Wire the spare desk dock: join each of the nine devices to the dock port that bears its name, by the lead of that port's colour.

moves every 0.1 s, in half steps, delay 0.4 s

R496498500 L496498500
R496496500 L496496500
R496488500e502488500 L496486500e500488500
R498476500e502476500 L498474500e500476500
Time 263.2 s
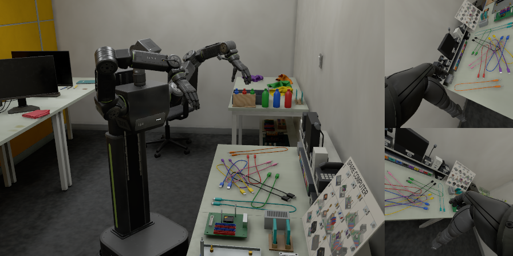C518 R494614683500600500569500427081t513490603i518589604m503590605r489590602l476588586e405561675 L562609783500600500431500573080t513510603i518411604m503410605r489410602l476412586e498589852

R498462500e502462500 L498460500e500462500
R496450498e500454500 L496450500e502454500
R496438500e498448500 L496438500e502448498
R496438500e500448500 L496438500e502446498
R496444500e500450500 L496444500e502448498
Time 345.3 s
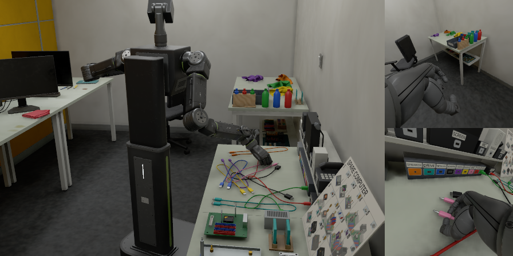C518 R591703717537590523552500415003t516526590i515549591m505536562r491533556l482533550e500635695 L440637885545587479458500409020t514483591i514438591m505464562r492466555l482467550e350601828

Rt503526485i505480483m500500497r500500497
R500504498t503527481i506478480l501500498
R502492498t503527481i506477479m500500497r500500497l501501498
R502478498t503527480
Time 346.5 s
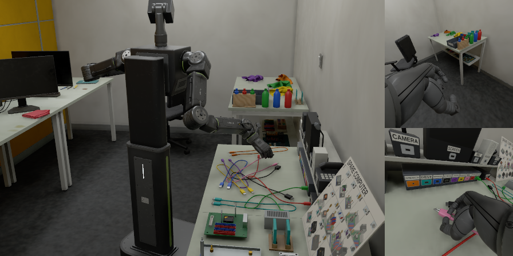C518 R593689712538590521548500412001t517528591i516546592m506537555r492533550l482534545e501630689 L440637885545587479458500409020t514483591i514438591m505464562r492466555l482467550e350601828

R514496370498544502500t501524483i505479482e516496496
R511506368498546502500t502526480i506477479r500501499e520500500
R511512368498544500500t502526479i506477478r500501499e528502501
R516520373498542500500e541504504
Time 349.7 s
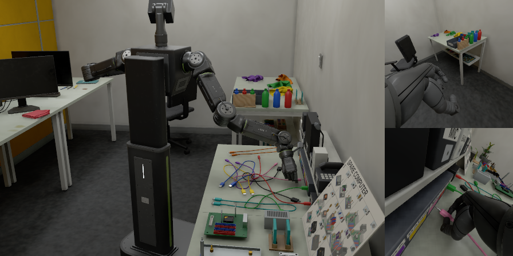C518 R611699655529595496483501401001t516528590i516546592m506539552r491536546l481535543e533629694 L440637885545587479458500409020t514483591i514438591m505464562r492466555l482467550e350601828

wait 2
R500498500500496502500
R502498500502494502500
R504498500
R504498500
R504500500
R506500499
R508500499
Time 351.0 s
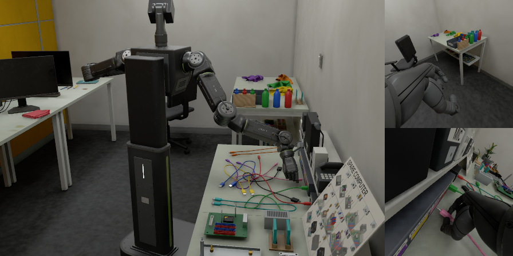C518 R613699655529596497486501401001t516528590i516546592m506539552r491536546l481535543e535629694 L440637885545587479458500409020t514483591i514438591m505464562r492466555l482467550e350601828

R502498500500500498500t503516491i504484487
Rt503519489i505482485
Rt503522487i505480483
Rt504524484i506479480
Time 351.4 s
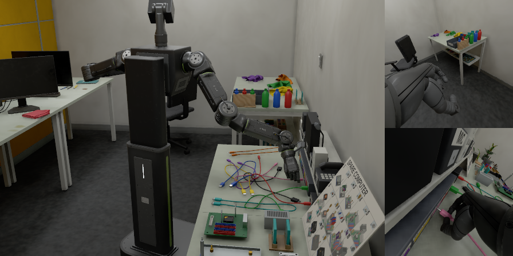C518 R614698655529596496486501401001t516528590i516546591m506538553r491536547l481535543e535628695 L440637885545587479458500409020t514483591i514438591m505464562r492466555l482467550e350601828

Rt504526482i507477477
hold
hold
Rt504525483
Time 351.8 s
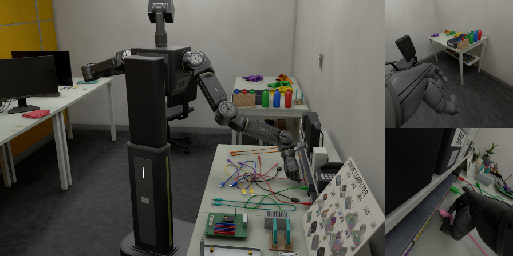C518 R614698655530595497486501401000t516529590i516546591m506538553r491536547l481535543e535628694 L440637885545587479458500409020t514483591i514438591m505464562r492466555l482467550e350601828

hold
R500500498500500498500
R500498498499498494500
R500496496499498490500
R502494496499498490500
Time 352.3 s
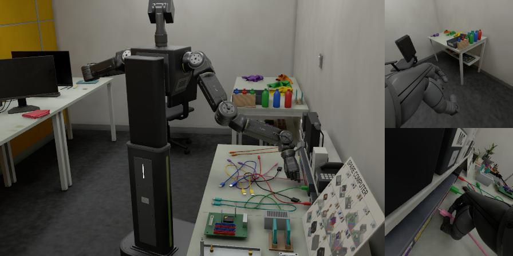C518 R614698655530595497486501401000t517530590i516546591m506538553r491536547l481535543e535628695 L440637885545587479458499409020t514483591i514438591m505464562r492466555l482467550e350601828

R504494498499500492500
R506496499499500494500
R510496499
R512496499
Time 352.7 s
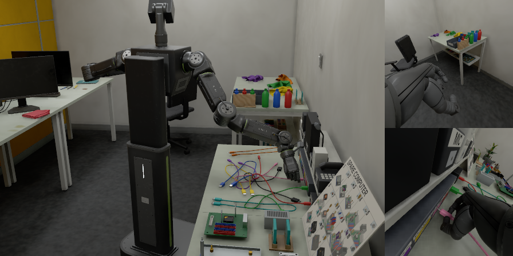C518 R614698655534594497487501401000t516529590i516546591m506538553r491536547l481535543e533629694 L440637885545587479458499409020t514483591i514438591m505464562r492466555l482467550e350601828

R516496498
R516498500
R518496500
R514496502
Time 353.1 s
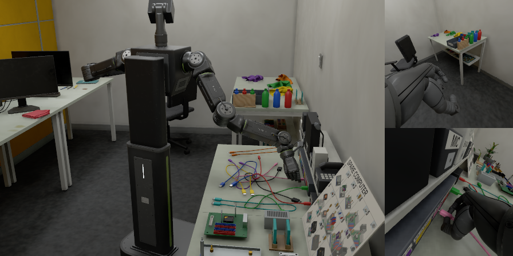C518 R615698655536593496487501401000t515530590i516546591m506538553r491536547l481535543e534629694 L440637885545587479458500409020t514483591i514438591m505464562r492466555l482467550e350601828

R512496503
R510498501
R510500497
hold
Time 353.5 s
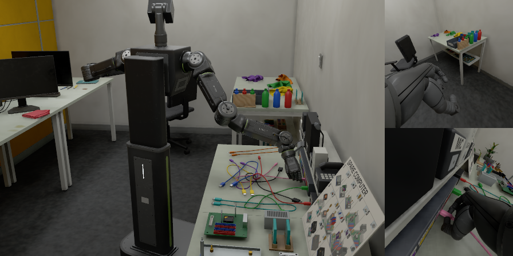C518 R616698655536593496487501401000t515530590i516546591m506538553r491536547l481535543e535629695 L440637885545587479458500409020t514483591i514438591m505464562r492466555l482467550e350601828

hold
hold
Rt505524484i506477478
R506500499t503512494i503487491
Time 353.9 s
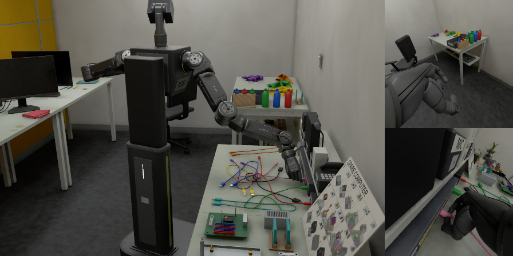C518 R616698655536593496487501401000t515530590i516546591m506538553r491536547l481535543e536629695 L440637885545587479458500409020t514483591i514438591m505464562r492466555l482467550e350601828

R502500500t500499500i500499500
Ri500501500
R500500500t500499500i500502500
Rt500499500i500502499
R498498500t501498500i500502499
R490488501t500497500
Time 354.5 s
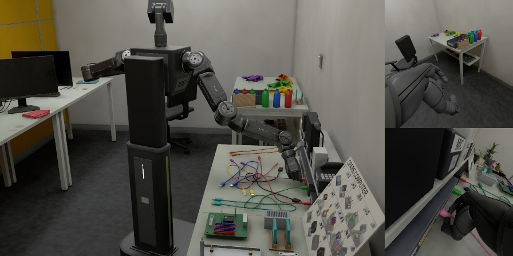C518 R616698654536593496487501401002t515528590i515547592m506538553r491536547l481535543e535629695 L440637885545587479458500409020t514483591i514438591m505464562r492466555l482467550e350601828

R476476503e463492474
R453464507500494500500t500501500
R433458515500486500500t500502500i500502500m500500502r500500501l500500501
R423456535500472500500m500500505r500498503l500499503
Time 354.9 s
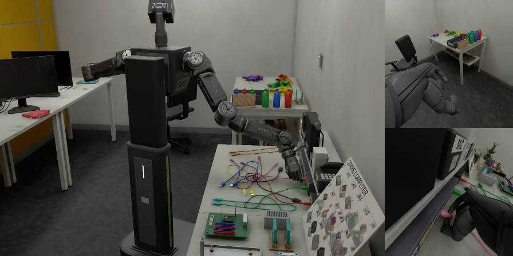C518 R616698655536593496487501401005t515526590i515550591m506538553r491536547l481535543e534629694 L440637885545587479458499409020t514483591i514438591m505464562r492466555l482467550e350601828

R428462556500456498500m500499506r500498506l501497504
R442474577502442498500m500499506r500499503l500499503e393482478
R460486589502434498500r500500502l500500501e405498498
R472490596502430498500m500500503r500500502l501500501e422502507
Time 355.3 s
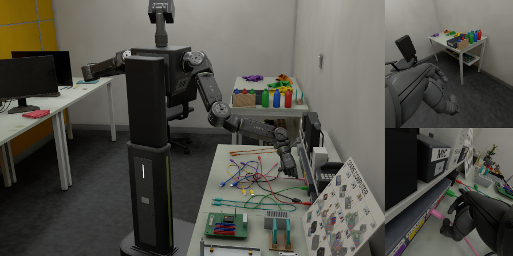C518 R608691657536593498492501400006t515526590i515551591m506537554r491536547l481535543e519627687 L440637885545587479458499409020t514483591i514438591m505464562r492466555l482467550e350601828

R477492597502428498500l501500501
R477492597502428498500
R477494597502428498500r500500502l500500501
R477494597502428498500l500500501
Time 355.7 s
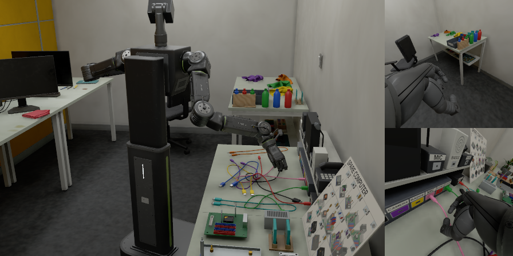C518 R598687670536593511527501404005t515527590i515552591m506536561r491535552l481533547e502626685 L440637885545587479458500409020t514483591i514438591m505464562r492466555l482467550e350601828

R477494597504428498500l500500501e491456473
R477494597504428500500l500500501e496464478
R479494597504428500500e504472481
R479496597504430498500l501500501e518470480
